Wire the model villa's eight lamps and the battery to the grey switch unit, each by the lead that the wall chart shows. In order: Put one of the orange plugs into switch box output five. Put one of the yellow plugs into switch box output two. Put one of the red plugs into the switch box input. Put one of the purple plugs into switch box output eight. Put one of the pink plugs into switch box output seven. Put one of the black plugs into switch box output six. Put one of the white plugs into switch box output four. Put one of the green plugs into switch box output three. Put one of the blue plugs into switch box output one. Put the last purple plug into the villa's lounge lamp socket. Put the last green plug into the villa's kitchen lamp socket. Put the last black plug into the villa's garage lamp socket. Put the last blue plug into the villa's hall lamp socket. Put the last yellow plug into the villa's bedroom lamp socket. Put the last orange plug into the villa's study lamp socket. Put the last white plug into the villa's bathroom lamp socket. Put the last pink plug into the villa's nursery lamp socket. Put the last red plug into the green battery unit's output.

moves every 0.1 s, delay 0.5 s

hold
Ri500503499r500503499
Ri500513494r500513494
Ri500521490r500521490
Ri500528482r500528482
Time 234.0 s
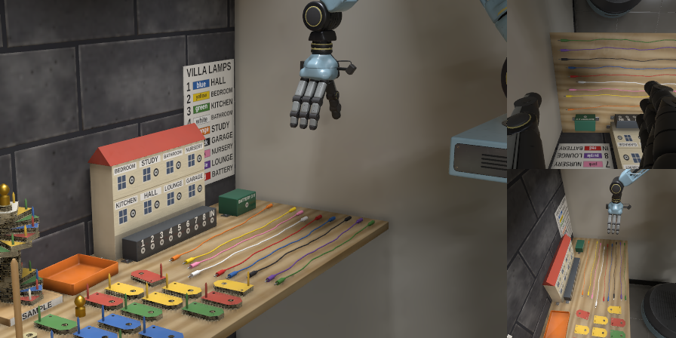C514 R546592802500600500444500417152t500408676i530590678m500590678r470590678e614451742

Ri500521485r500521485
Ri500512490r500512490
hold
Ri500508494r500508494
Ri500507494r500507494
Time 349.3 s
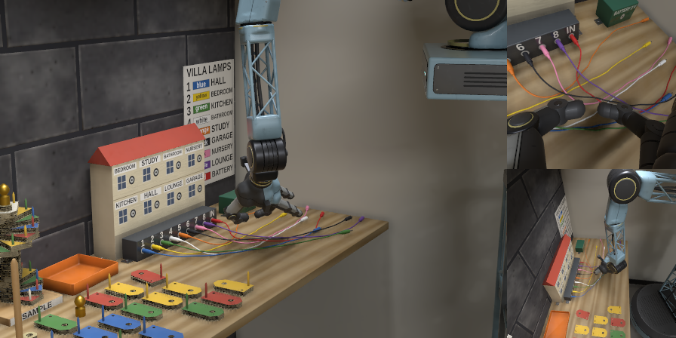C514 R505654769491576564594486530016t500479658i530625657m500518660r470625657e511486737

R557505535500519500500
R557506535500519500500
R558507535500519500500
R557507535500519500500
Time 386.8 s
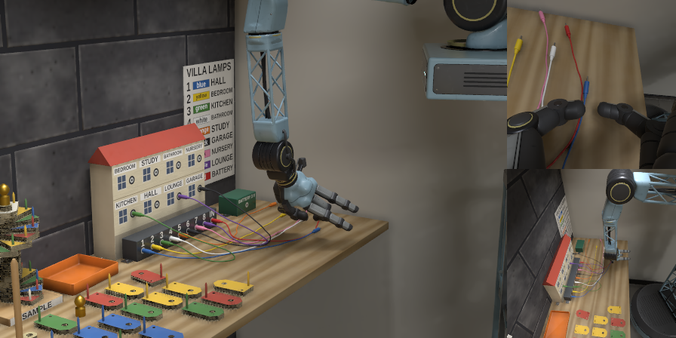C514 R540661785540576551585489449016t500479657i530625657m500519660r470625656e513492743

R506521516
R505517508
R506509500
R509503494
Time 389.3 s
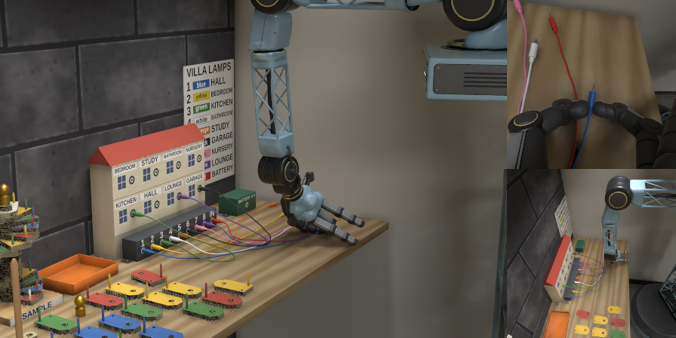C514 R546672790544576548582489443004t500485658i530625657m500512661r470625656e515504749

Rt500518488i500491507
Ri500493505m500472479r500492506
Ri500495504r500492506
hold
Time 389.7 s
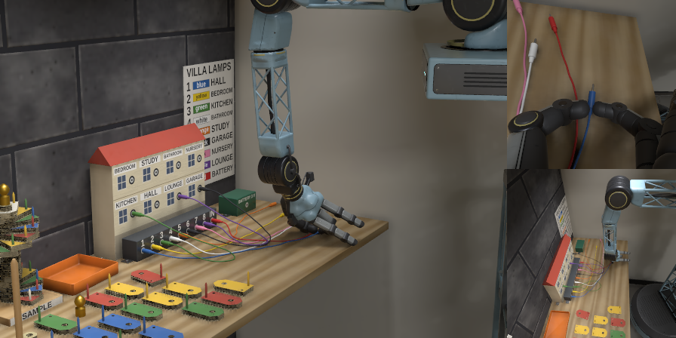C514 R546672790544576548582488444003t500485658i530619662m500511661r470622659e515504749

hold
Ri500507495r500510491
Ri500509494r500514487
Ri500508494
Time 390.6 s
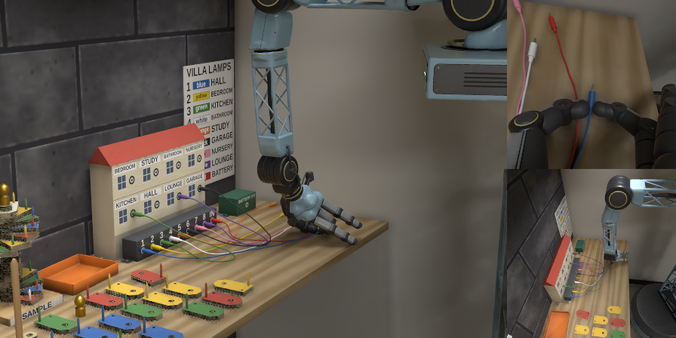C514 R546672790544576547582488444003t500485658i530614666m500511661r470628653e515503749

hold
R498495498
R495487494500498500500
R487477484500490500500
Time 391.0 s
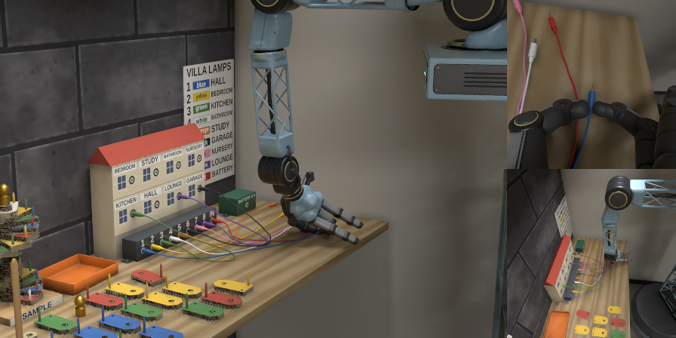C514 R546672790544576548582489443003t500485658i530619662m500511661r470627655e515504749

R480472473500481499500
R474473466500473499500
R471478464500469499500
R470481464500466500500
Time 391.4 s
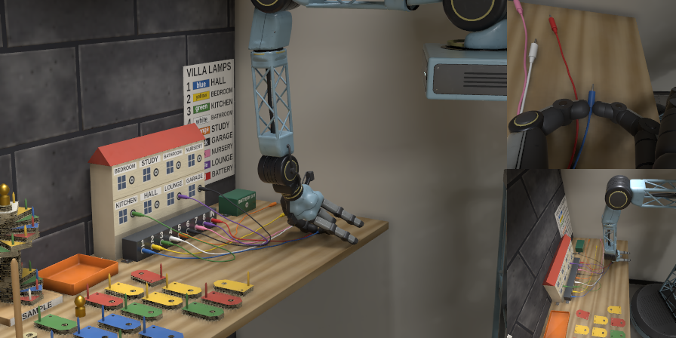C514 R545670789543576548582489444003t500485659i530620662m500511661r470626655e515501748

R468483465501466500500
R465485465501466500500
R462487466500467500500
R458488467500468500500
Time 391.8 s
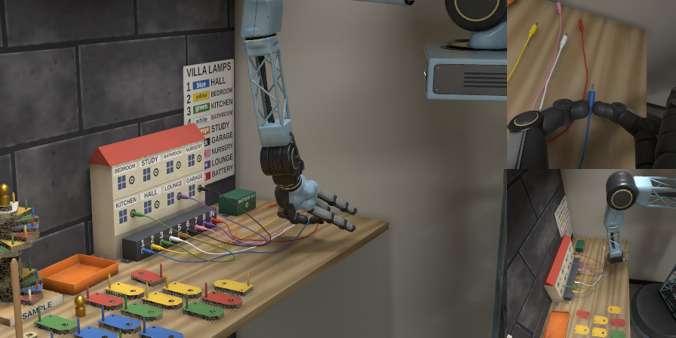C514 R536659777525576559596488475003t500485659i530620662m500511662r470626655e506492729

R455489468501469500500
R451490470501470500500
R447491474500471500500
R441492484500474500500
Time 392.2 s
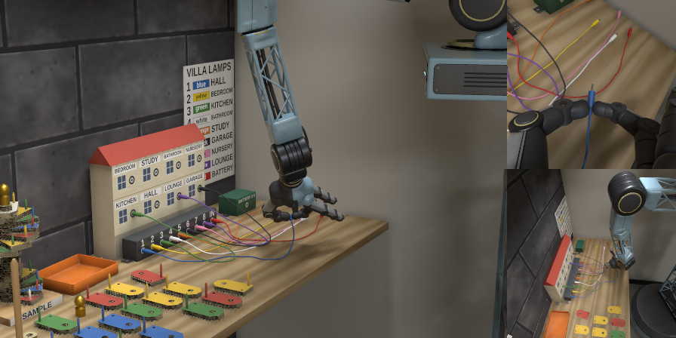C514 R521653763496576565597487521003t500485659i530620662m500511662r470626655e502487714

R436492495500477501500
R434492507500483501500e503489502
R434492518500488501500e503491505
R435493526500493500500e503495508
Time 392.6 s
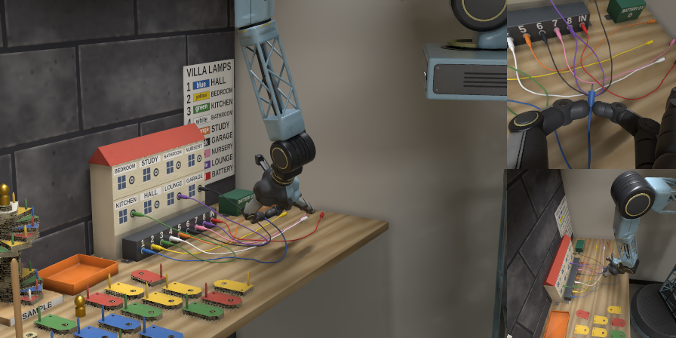C514 R502649750471576558580486559003t500485659i530620662m500511662r470626655e500483705

R437493531500495500500e502499510
R441496531e501505510
R448500527500497501500e499511508
R463504520
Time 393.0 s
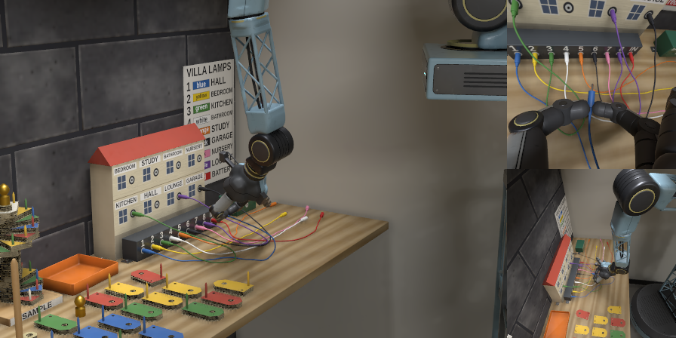C514 R475646751457576549563486577003t500485659i530620662m500511662r470626655e501479703

R477505513
R491505506
hold
hold
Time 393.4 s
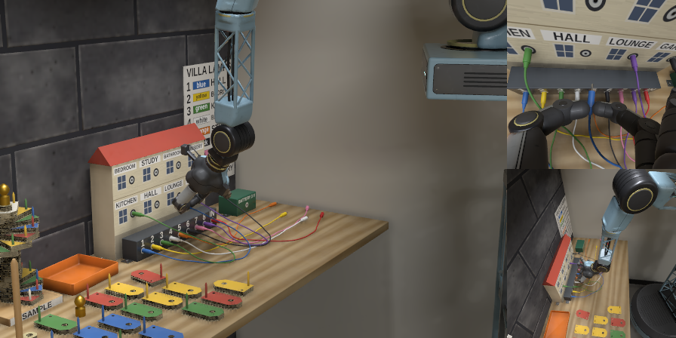C514 R451645762455576547559486580003t500485659i530620662m500511662r470626655e501480706

R500499500
hold
hold
R495500501
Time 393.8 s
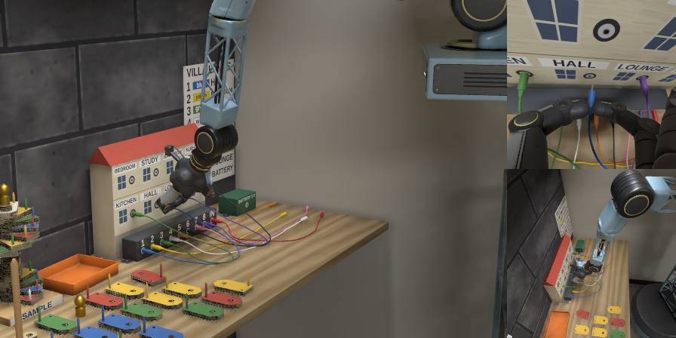C514 R445647765454576546558486580003t500485659i530620662m500511662r470626655e501484707

R490500501
R489500502
R493500503
R496499505
R497499505
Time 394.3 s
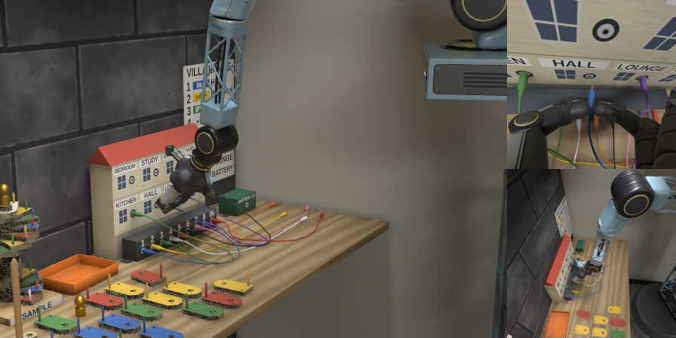C514 R445646765454576546558486580003t500485659i530620661m500511662r470626655e501484707

R498500504
hold
hold
hold
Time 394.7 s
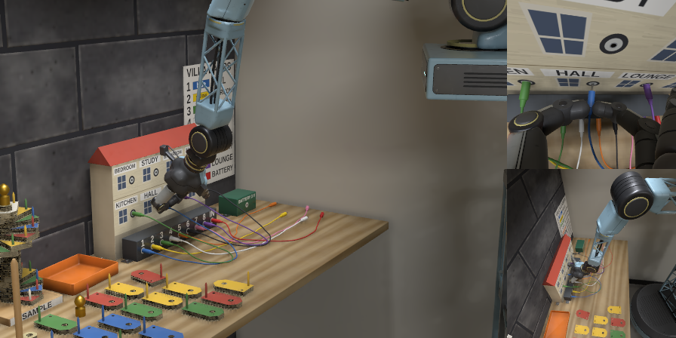C514 R441646766454576546558486580003t500485659i530620662m500511662r470626655e500485707

R497499504
R496498507
R494498508500500500500
R493499507
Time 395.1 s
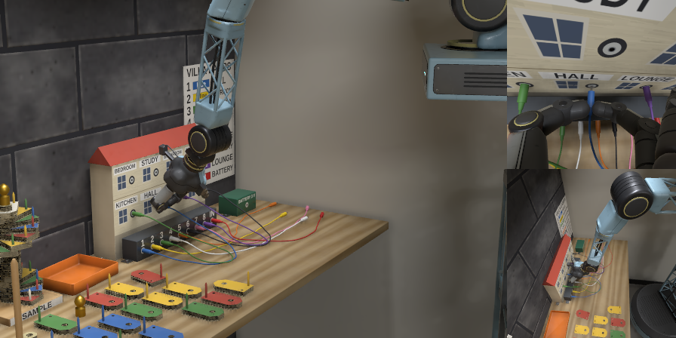C514 R441646767454576546558486580003t500485659i530620662m500511662r470626655e500485707

R492499507
R491499507
R492499507
hold
hold
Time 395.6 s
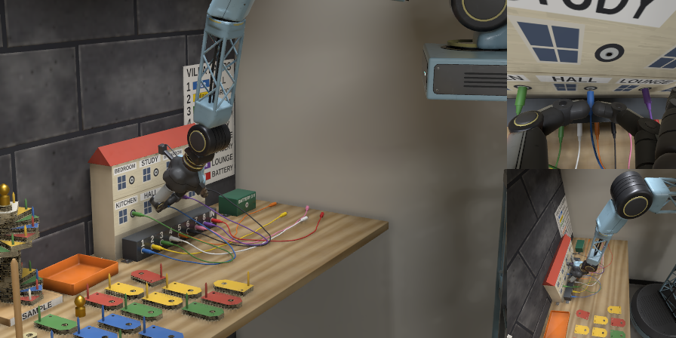C514 R440646768454576546558486581003t500485659i530620662m500511661r470626655e501485708

hold
hold
hold
Rt500517489i500503497m500473480
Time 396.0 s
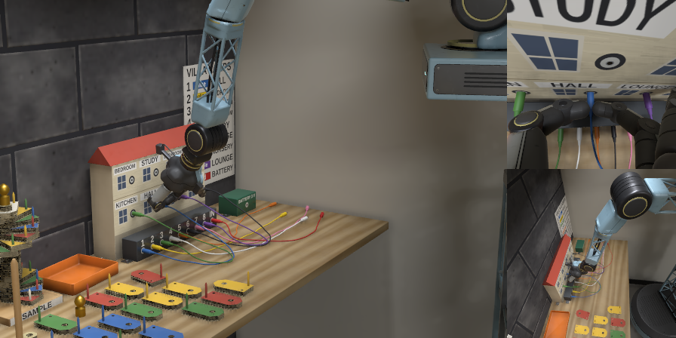C514 R439646769454576546558486581003t500485658i530620662m500511661r470626655e501486709

R499499502t500508495i500502498m500486492
R502499500t500499500i500501500m500499500
Ri500501500m500501500
R502498499
R505493497t500499500m500502500
R511487496500501500500t500498500m500502500
R525480499501506502500t500495500i500502498m500506500
